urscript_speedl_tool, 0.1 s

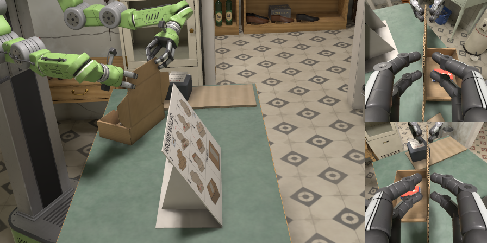R -236 696 1568, 43 53 73, 86 0 -51, 12, tips 18 -14 147, 18 15 147, -18 15 147, -18 -14 147. L -149 695 1715, -43 53 -73, -86 0 51, 17, tips 18 17 146, 18 -17 146, -18 -15 146, -18 15 147. Base. Camera 949, -3 49 87, 100 6 0

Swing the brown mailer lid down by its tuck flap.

speedl(in_tool([0.001, -0.001, 0.006, 0.00, 0.00, 0.00]), a=5) # right
rq_move(248) # right
set_thumb([0.000, 0.017, 0.000]) # right
set_index([0.000, -0.015, 0.000]) # right
set_middle([0.000, -0.016, 0.000]) # right
set_ring([0.000, 0.016, 0.000]) # right
speedl(in_tool([0.000, 0.002, 0.005, 0.00, 0.00, 0.00]), a=5) # left
rq_move(235) # left
set_thumb([0.000, 0.000, 0.000]) # left
set_index([0.000, 0.012, 0.000]) # left
set_middle([0.000, 0.016, 0.000]) # left
set_ring([0.000, -0.016, 0.000]) # left
set_base([0.000, 0.000, 0.00])
